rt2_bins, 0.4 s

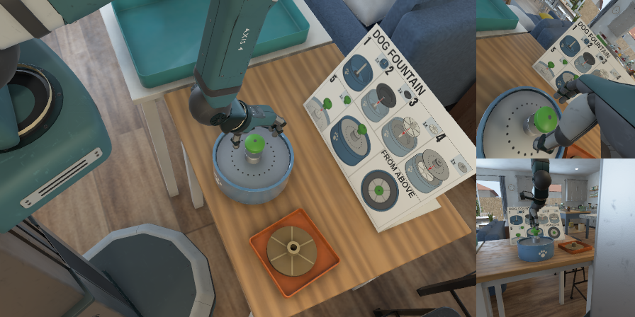R 434 -109 162, 0 0 -100, 95 -32 0, 80, tips 15 -1 124, 21 95 125, 4 95 125. Base. Camera 55 -404 921, 36 32 -88, 71 -70 3

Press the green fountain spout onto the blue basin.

0 128 129 191 128 128 128 42 128 128 128 128 128 128 128 128 128 128 128 128
